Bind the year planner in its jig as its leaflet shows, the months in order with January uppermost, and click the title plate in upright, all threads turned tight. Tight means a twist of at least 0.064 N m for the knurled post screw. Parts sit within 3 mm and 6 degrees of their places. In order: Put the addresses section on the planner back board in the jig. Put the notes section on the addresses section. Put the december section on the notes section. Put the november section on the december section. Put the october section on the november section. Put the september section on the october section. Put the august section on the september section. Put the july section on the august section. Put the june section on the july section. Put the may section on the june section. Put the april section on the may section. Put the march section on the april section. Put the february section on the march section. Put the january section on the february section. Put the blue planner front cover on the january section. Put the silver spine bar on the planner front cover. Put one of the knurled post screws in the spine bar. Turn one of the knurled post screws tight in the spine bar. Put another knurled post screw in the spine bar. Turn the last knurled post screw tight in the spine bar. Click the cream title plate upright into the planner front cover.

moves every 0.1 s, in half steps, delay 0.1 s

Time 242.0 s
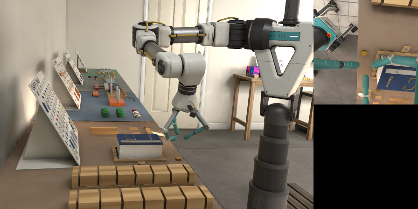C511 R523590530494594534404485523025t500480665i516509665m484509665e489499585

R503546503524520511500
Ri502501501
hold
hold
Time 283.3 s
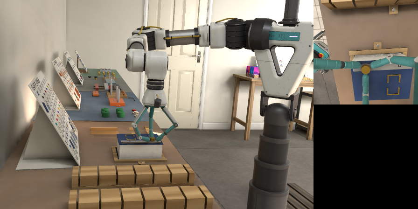C511 R501593530500600500404500527026t500480667i517509667m484509667e487503616

R502498501500354500500
R502498501500354500500
R502498499500380500500e500496500
R504496499500424500500
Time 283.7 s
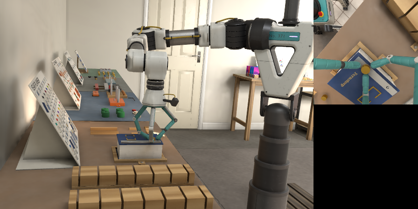C511 R501593530500600500415500447026t500480667i517509667m484509667e487503616

hold
hold
R502498501
hold
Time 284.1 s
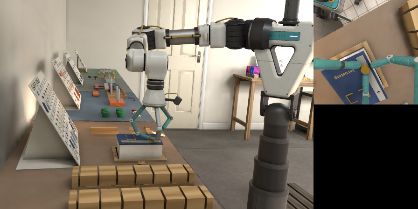C511 R501593530500600500430500429026t500480667i517509667m484509667e487502615

Rt500503500i498499500m502499500
Rt500505500i496498500m504498500
Rt500505500i496498500
Rt500505500i496498500m504498500
Rt500499500i496498500m499500500
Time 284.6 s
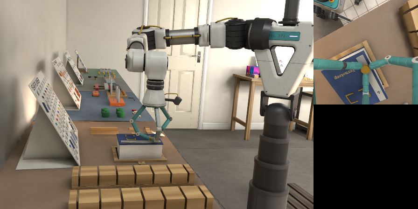C511 R501593530500600500430500429018t500485668i513508667m487508667e487502616

Rt500501499i499499499m501499499
Rt500504497i496497497m505497497
Rt500507496i494497496m508496496
R502498501500508500500
R502496501500546500500m506496497
R502496501500590500500t500505498
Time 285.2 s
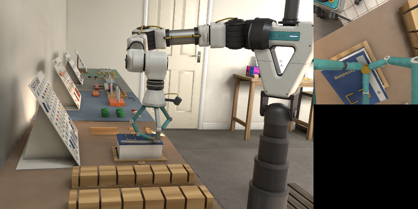C511 R501593530500600500429500430015t500486667i512507667m488508667e487502616

R502496499500624500500
R502496499500638500500i494497497e501500502
R502496501501644502500t500506497i493496496m507495496
R502496501501644502500t500507496i492496495m508495495
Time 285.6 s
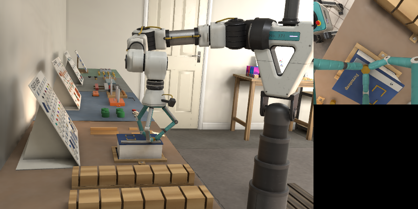C511 R501593530500600500402500482015t500486667i512507667m488507667e487503616

R504498501500644500500i491495495m509494495
R504496501500644500500
R504496501500646500500
R504496501500646500500e501500502
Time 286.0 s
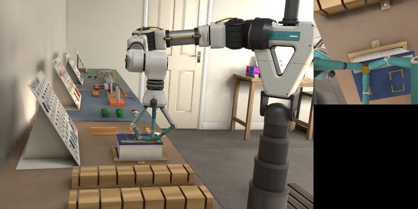C511 R501593530500600500420500560015t500486666i512507667m488507667e487503616

R504496501500646500500
R504496499500646500500
R504498499501646502500
R502496499501644502500
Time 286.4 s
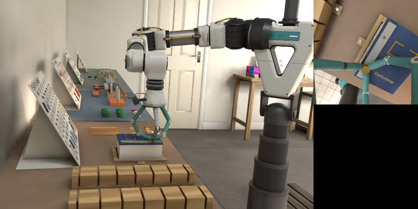C511 R501593530501600500491500600015t500486667i512507667m488507667e488504616

R502496499501644502500
R502496499500644500500e501504504
R502496499500646500500
R502498499500646500500
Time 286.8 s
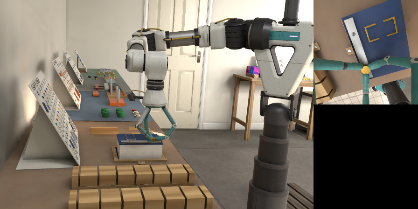C511 R501593530500600500568500574015t500486666i512507667m488507667e488505616

R502498501500646500500e501500502
R502498501500646500500
R502498499502644499500
R502498499502644499500
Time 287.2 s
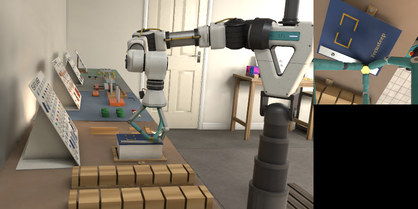C511 R501593530500600499600500499015t500486666i512507667m488507667e488505617

R502498499502646499500
R502496499501638502500
R502496501501600502500
R502496501500554500500
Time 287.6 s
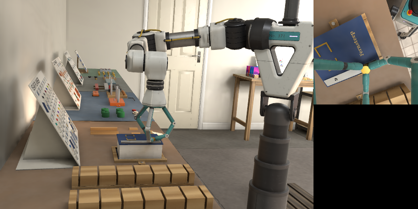C511 R501593530500600500567500426015t500486666i512506667m488507667e488506617

hold
Rt500504499i493498497m505495497
hold
hold
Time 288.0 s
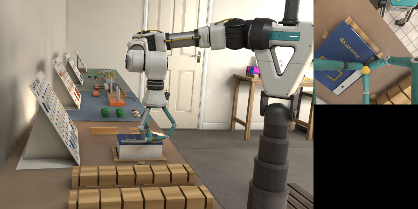C511 R501593530500600500548500412015t500486667i512507667m488507667e488507617

Rt500502499i497499498m503498498
Rt500500499i500499500m501500500
Rt500499499i501500500m500501500
Rt500498500i501500500m499501500
Rt500498500i502501500m498501500
Rt500497500i502501500m498501500
Ri502501500m498501500
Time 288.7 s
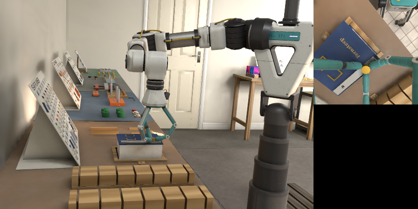C511 R501593530500600500548500412020t500483667i514508668m486509667e488507617

Ri502501500
R502498499500476500500
R502498499500432500500i501501500m499500500e499492502
R502498499500390500500
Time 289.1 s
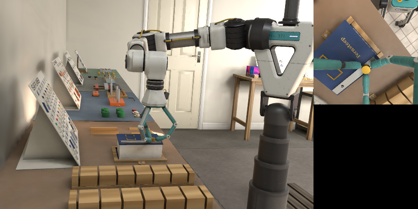C511 R501593530500600500554500416024t500481667i516509668m484510668e488507617

R504498501500368500500t500499501
R504498501500358500500
R502498501498356501500
R502496499498354501500e499492504
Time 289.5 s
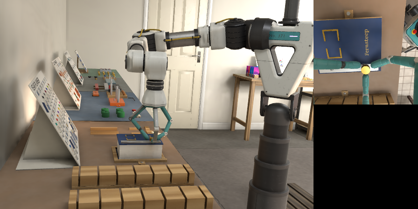C511 R501593530501600500597500474026t500481668i517510668m483509668e488506617

R502496499498356501500
R502496499498356501500
R504498501501356502500
R502498501501354502500
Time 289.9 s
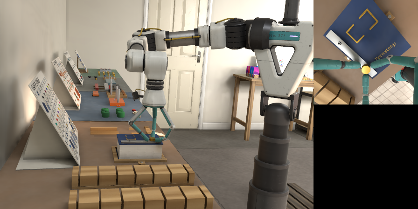C511 R501593530500600500584500554026t500480668i517510668m483509668e488505617

R504498501500354500500e499492502
R502498501500354500500
R502496501500356500500
R502498501500356500500
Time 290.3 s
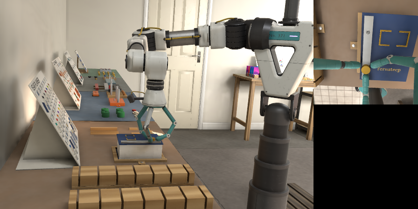C511 R501593530500600500516500599026t500480668i517510668m483509668e488504616

R502498499500356500500
R502498499500354500500
R504498501500354500500e499490502
R504496501500354500500
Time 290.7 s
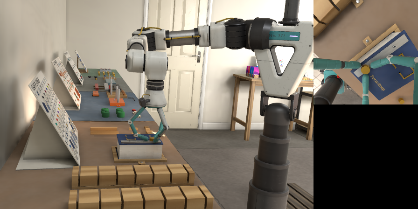C511 R500594530500600500438500578026t500480668i517510668m483509668e488504616

R504496501498356501500
R502496501499356498500
R502498501500354500500
R502498499500354500500
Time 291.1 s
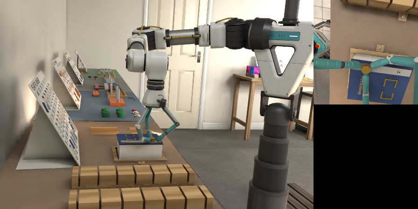C511 R501593530500600500400500507026t500480668i517510668m483509668e487502616

R502498499500354500500
R502498499500356500500e499496504
R502498501500356500500
R502496501500380500500
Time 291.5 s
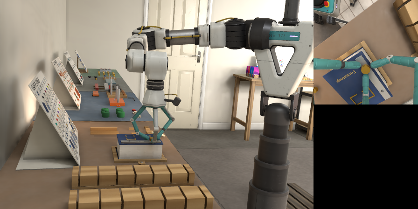C511 R501593530500600500428500431026t500480668i517510668m483509668e487502616

R502496501500424500500
hold
hold
hold
